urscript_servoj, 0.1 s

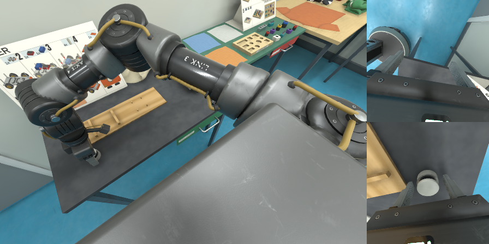R joints 97 -15 -110 80 -60 9 96, 460 137 803, 0 17 -99, -100 -2 0, 70. L joints 135 52 -132 116 -74 21 -118, 450 400 962, 0 0 -100, 100 9 0, 110. Torso joints 643. Base. Head -36 58. Camera 107 -40 1325, 43 -31 -84, -58 -81 0
servoj([1.6855, -0.2633, -1.9205, 1.3964, -1.0449, 0.1572, 1.6804]) # right
rq_move(94) # right
servoj([2.3520, 0.9097, -2.3094, 2.0276, -1.2999, 0.3699, -2.0587]) # left
rq_move(0) # left
set_torso([0.643])
set_base([0.000, 0.000, 0.0000])
set_head([-0.6244, 1.0050])

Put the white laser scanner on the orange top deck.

servoj([1.6870, -0.2633, -1.9201, 1.3946, -1.0457, 0.1598, 1.6791]) # right
rq_move(186) # right
